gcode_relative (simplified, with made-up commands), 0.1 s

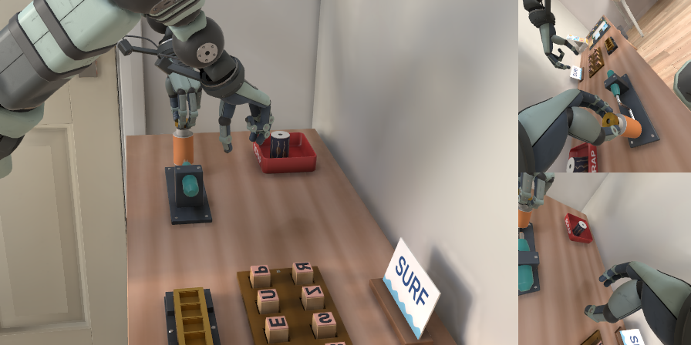R 456 -188 993, 0 0 -100, 98 18 0, 45, tips 13 10 104, 20 68 105, 5 68 105, -9 33 56. L 474 65 938, -1 0 -100, 5 100 0, 22, tips 13 -23 104, 20 -56 105, 5 -58 105, -9 -36 46. Base. Camera -70 -1038 1415, 50 75 -43, 84 -54 3

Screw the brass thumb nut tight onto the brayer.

T1 G91 G1 X0.0 Y0.0 Z0.0 A0.0 B0.0 C0.0 S44.9
T2 G91 G1 X1.4 Y0.2 Z-0.1 A0.4 B-0.1 C-11.8 S7.0
T2 M100 (thumb) 0.0 2.0 1.0
T2 M100 (index) 0.7 -1.0 0.3
T2 M100 (middle) 0.1 -1.8 0.8
